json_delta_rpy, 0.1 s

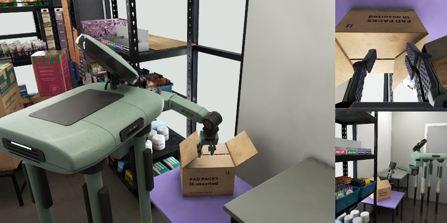R 574 -215 867, 32 22 -92, -51 86 3, 56. Base. Camera -600 -632 1641, 81 44 -40, 47 -88 -2

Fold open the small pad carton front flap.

{"arm": {"position": {"x": 16.6, "y": 4.3, "z": 6.8}, "rotation": {"roll": 1.0, "pitch": 3.6, "yaw": 0.4}}}
